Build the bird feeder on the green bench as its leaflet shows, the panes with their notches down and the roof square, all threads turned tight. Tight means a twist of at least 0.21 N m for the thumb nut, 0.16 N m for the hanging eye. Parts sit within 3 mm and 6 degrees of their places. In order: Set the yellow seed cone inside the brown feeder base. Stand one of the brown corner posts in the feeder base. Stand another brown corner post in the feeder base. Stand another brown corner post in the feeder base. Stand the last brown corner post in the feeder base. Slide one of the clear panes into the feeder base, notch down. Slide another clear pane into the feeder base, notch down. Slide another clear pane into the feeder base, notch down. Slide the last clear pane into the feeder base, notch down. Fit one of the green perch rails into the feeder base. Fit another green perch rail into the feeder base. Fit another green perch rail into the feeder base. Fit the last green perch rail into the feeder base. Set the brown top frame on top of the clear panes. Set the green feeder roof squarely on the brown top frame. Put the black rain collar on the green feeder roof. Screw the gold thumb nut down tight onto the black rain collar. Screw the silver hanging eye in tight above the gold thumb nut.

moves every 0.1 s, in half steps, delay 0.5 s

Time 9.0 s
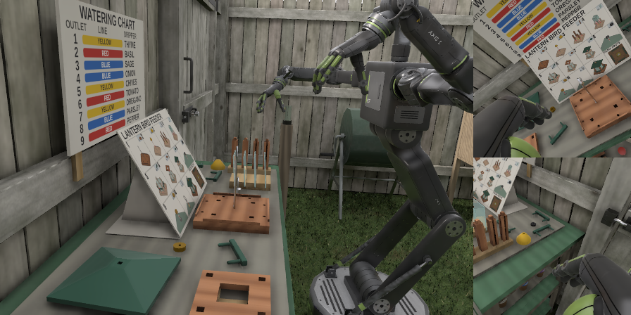C515 R548556682516588456406500466096t515488623i521606624m504606625r487607622l472604602e633516741 L565515474501600500600499500096t515512623i521394624m504394625r487393622l472396602e649512476

R504496501
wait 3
Rm500499500
Ri498500500m500488501r500494501l500499501
Ri496500500m500457488r500467498l502482507
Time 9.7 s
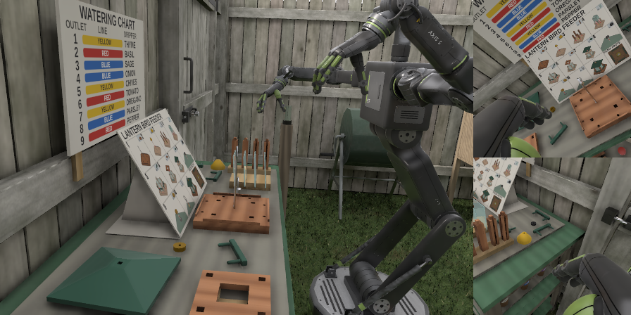C515 R548556682516588456406500466096t515488623i521606624m504606625r487607622l472604602e633516741 L565515474501600500600499500096t515512623i521394624m504394625r487393622l472396602e649512476

Ri495500500m501443464r502439474l505451500
Rm502459455r502447453l507439474
Ri498500500m502482467r504472453l505459452
Rm501496487r502494475l503486463
Rm500498493r500499492l500500482
Rr500500495l501501494
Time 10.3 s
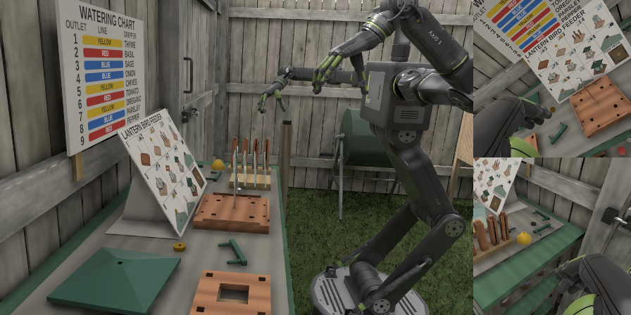C515 R548556682516588456406500466086t515488623i518605624m504573619r487582621l473591608e633516741 L565515474501600500600499500096t515512623i521394624m504394625r487393622l472396602e649512476

Rm500500497r500501496 B502502502
B510508510
B521517521
B531526531
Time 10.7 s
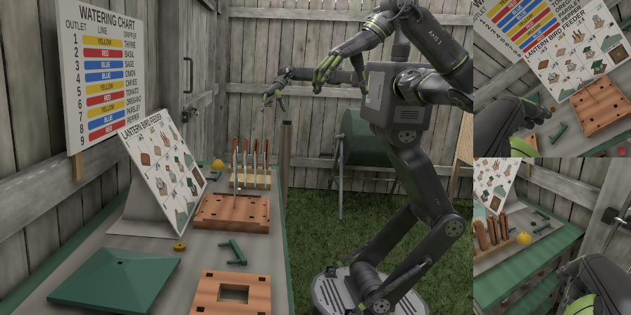C515 R548556682516588456406500466072t515488623i515605624m506544578r490540571l478538564e633516741 L565515474501600500600499500096t515512623i521394624m504394625r487393622l472396602e649512476

B539533538
B544537543
B545538545
R505498504 B543537543
